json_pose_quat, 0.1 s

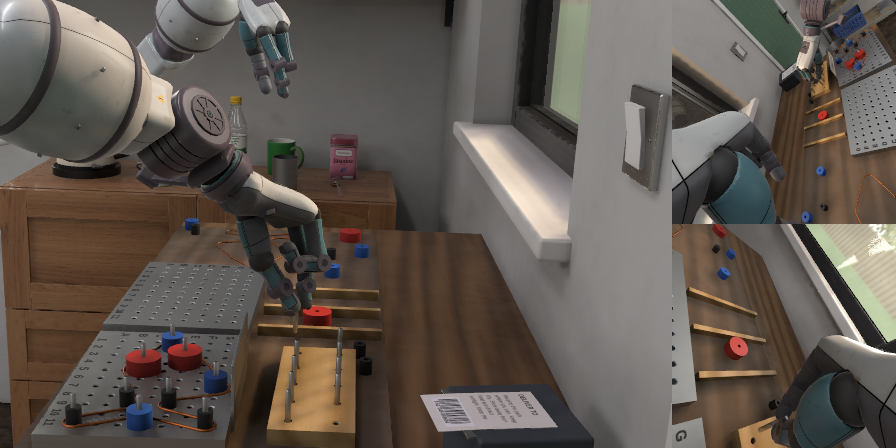R 733 -237 96, 26 -16 -95, 73 68 9, 0, tips 21 48 153, 25 69 155, 8 54 85. L 665 270 299, 19 6 -98, -45 89 -3, 33, tips 21 -21 153, 22 -95 155, 8 -54 93. Camera 770 -1279 463, 1 97 -25, 100 0 4
{"right": {"position": [0.733, -0.237, 0.096], "rotation": [0.155, 0.402, 0.902, -0.019], "gripper": 0.000, "thumb": [0.021, 0.048, 0.153], "index": [0.025, 0.069, 0.155], "middle": [0.008, 0.054, 0.085]}, "left": {"position": [0.665, 0.270, 0.299], "rotation": [0.102, -0.233, 0.967, 0.006], "gripper": 0.033, "thumb": [0.021, -0.021, 0.153], "index": [0.022, -0.095, 0.155], "middle": [0.008, -0.054, 0.093]}}

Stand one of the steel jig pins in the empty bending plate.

{"right": {"position": [0.714, -0.200, 0.117], "rotation": [0.155, 0.402, 0.902, -0.020], "thumb": [0.022, 0.053, 0.152], "index": [0.026, 0.064, 0.153], "middle": [0.008, 0.054, 0.081]}, "left": {"position": [0.665, 0.271, 0.300], "thumb": [0.021, -0.021, 0.154]}}
